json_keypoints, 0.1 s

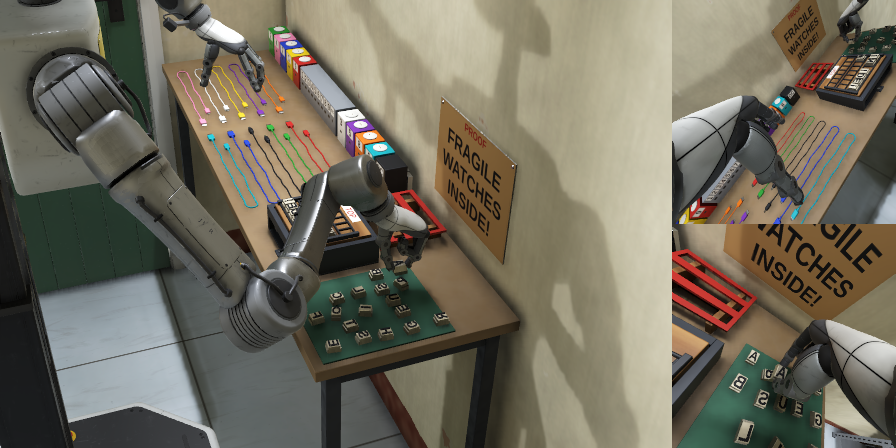R 612 -175 64, -7 0 -100, 100 -6 -7, 9, tips 16 33 134, 17 70 135, 7 47 70, -11 45 62. L 424 359 238, 0 0 -100, -91 42 0, 104, tips 9 10 133, 25 -112 135, 6 -113 135, -11 -113 131. Base. Camera 37 -1388 1048, 29 78 -56, 94 -34 0
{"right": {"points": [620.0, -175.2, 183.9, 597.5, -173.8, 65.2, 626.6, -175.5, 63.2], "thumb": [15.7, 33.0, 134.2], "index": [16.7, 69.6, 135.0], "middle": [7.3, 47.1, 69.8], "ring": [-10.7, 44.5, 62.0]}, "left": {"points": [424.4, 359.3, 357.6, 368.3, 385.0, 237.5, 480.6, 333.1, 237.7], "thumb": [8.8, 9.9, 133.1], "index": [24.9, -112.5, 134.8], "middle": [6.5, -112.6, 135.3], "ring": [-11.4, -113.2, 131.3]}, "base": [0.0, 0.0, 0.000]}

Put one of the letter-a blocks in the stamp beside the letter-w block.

{"right": {"points": [594.9, -134.5, 204.2, 576.8, -133.9, 85.2, 596.7, -134.7, 83.8], "thumb": [16.7, 41.0, 132.2], "index": [17.2, 62.9, 133.4], "middle": [7.3, 48.1, 67.8], "ring": [-10.7, 44.8, 60.8]}, "left": {"points": [424.4, 359.5, 357.7, 368.3, 385.3, 237.6, 480.6, 333.4, 237.8]}, "base": [0.2, 0.2, 0.000]}
